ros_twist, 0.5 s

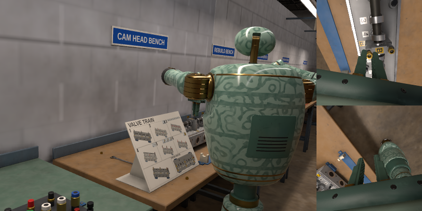R 433 -357 317, 0 0 -100, -90 -43 0, 22. L 555 79 217, -1 1 -100, 91 42 0, 12. Base. Camera -1094 595 534, 97 -17 -16, -16 -99 6

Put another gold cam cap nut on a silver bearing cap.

right_twist: {linear: {x: 0.000, y: 0.000, z: 0.000}, angular: {x: 0.00, y: 0.00, z: 0.00}}
right_gripper: {position: 0.022}
left_twist: {linear: {x: 0.003, y: -0.011, z: -0.010}, angular: {x: 0.00, y: 0.00, z: 0.02}}
left_gripper: {position: 0.000}
cmd_vel: {linear: {x: 0.000, y: 0.000}, angular: {z: 0.000}}
